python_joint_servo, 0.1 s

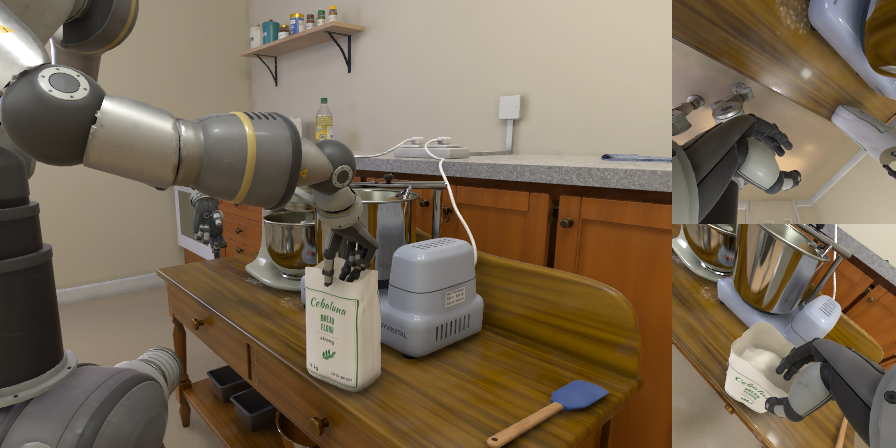R joints 53 7 -58 60 58 -57 -17, 578 66 191, -22 -1 -97, 54 83 -13, 31, tips 13 16 104, 20 59 105, 5 60 105, -8 34 52, -18 34 46. L joints -33 28 19 109 -93 62 -89, 299 274 213, 49 -87 -7, 4 -6 100, 27, tips 12 -20 104, 20 -59 105, 5 -59 105, -8 -33 56, -18 -33 50. Torso joints 250. Camera 661 -622 408, -12 98 -18, 99 12 -1
right.servo_j([0.926, 0.126, -1.020, 1.056, 1.009, -1.000, -0.296])
right.gripper.move(0.031)
right.move_thumb(0.013, 0.016, 0.104)
right.move_index(0.020, 0.059, 0.105)
right.move_middle(0.005, 0.060, 0.105)
right.move_ring(-0.008, 0.034, 0.052)
right.move_little(-0.018, 0.034, 0.046)
left.servo_j([-0.582, 0.492, 0.337, 1.906, -1.617, 1.085, -1.555])
left.gripper.move(0.027)
left.move_thumb(0.012, -0.020, 0.104)
left.move_index(0.020, -0.059, 0.105)
left.move_middle(0.005, -0.059, 0.105)
left.move_ring(-0.008, -0.033, 0.056)
left.move_little(-0.018, -0.033, 0.050)
torso.move(0.250)

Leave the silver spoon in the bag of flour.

right.servo_j([0.935, 0.162, -1.013, 1.153, 1.000, -1.056, -0.238])
right.gripper.move(0.032)
right.move_thumb(0.013, 0.017, 0.104)
right.move_index(0.020, 0.061, 0.105)
right.move_middle(0.005, 0.062, 0.105)
right.move_ring(-0.009, 0.034, 0.053)
right.move_little(-0.017, 0.033, 0.049)
left.servo_j([-0.582, 0.491, 0.337, 1.906, -1.618, 1.085, -1.554])
left.move_thumb(0.013, -0.020, 0.104)
left.move_index(0.021, -0.058, 0.105)
left.move_middle(0.005, -0.060, 0.105)
left.move_ring(-0.008, -0.034, 0.055)
